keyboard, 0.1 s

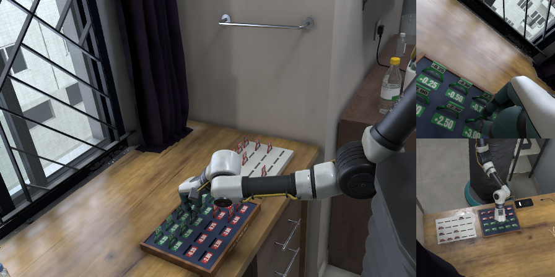R -110 727 858, -6 100 4, -79 -7 61, 0, tips 15 41 125, 16 55 126, 7 44 67, -10 41 59, -22 41 53. Base. Camera 1531, -4 50 87, 100 9 0

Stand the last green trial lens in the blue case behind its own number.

> thumb 1 -2 0 index 0 3 0
